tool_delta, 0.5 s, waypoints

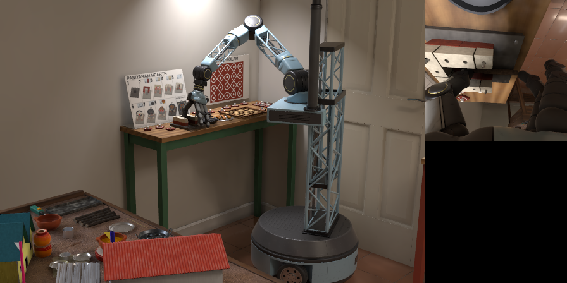R -121 729 3244, -22 95 -21, 70 1 -72, 96, tips 0 -61 176, 30 106 171, 0 59 178, -30 113 167. Base. Camera 770, 0 25 97, 100 0 0

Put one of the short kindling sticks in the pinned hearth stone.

R500500500500500500509t500495500i500500500m500505500r500500500 B500500500
